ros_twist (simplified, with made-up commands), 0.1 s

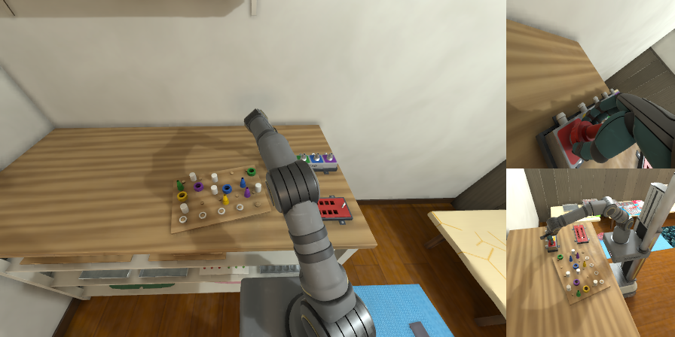R 597 40 69, 0 1 -100, 34 -94 -1, 27, tips 12 17 105, 21 56 106, 6 58 105. Base. Camera 20 158 584, 70 -2 -72, -3 -100 0

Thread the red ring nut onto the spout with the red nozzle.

twist: {linear: {x: -0.005, y: 0.004, z: 0.000}, angular: {x: 0.02, y: 0.02, z: -0.11}}
gripper: {position: 0.013}
thumb: {thumb_x: -0.010, thumb_y: -0.084, thumb_z: 0.020}
index: {index_x: 0.009, index_y: 0.045, index_z: 0.014}
middle: {middle_x: 0.000, middle_y: 0.033, middle_z: 0.010}
cmd_vel: {linear: {x: 0.000, y: 0.000}, angular: {z: 0.00}}
